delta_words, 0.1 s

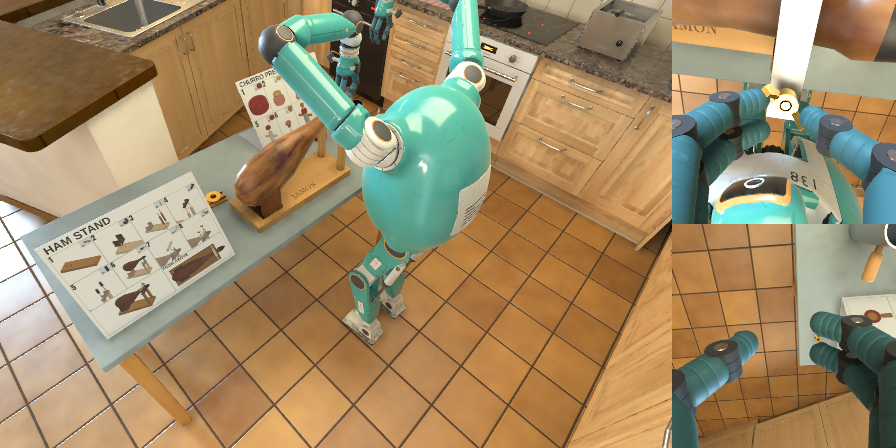R 213 646 1608, -4 100 0, -71 -2 -71, 34, tips 0 -26 145, 12 25 147, -12 25 147. L 66 666 1160, 1 100 -1, 64 0 77, 19, tips 0 19 146, 12 -17 147, -12 -17 146. Base. Camera 1788, 3 75 66, 100 -5 0

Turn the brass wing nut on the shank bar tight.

R right 0 open 1t500499500i500500500m500500500 L left 2 near 2 cw 27 close 1t500499500i500500500m500500500 B500500500
